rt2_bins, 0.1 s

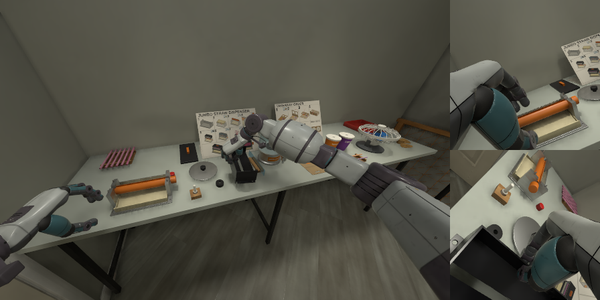R 840 -236 111, 29 -13 -95, 14 99 -9, 0, tips 22 48 153, 29 66 155, 6 66 154. L 598 273 208, 49 -30 -82, -86 1 -51, 46, tips 21 -24 153, 30 -91 155, 6 -91 154. Base. Camera 229 -25 589, 81 -23 -54, -27 -96 0

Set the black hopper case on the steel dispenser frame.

0 131 144 141 128 128 115 255 128 128 128 128 128 128 128 128 128 128 128 128 128 128 128 155 128 128 128 128 128 128 128 128 128 128 128 128
